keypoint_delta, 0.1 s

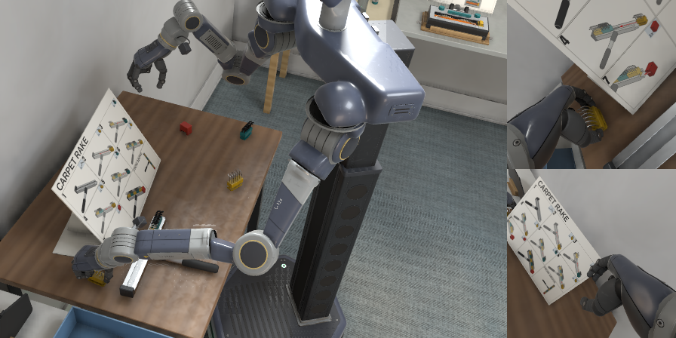R -212 941 1293, 0 100 0, -96 0 -28, 42, tips 15 19 124, 24 75 125, 6 76 125, -9 40 66, -21 39 59. L -292 1208 821, 0 100 0, 91 0 -40, 45, tips 15 -17 124, 23 -78 125, 6 -77 125, -10 -40 61, -21 -40 55. Base. Camera 1238, 7 69 72, 100 -10 0

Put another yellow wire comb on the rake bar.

R500500500505500501496500498t500500500i500500500m500500500r500500499l500500501 L500467500487500505514500493t501486498i499507499m500507498r500500498l501499499 B500500500
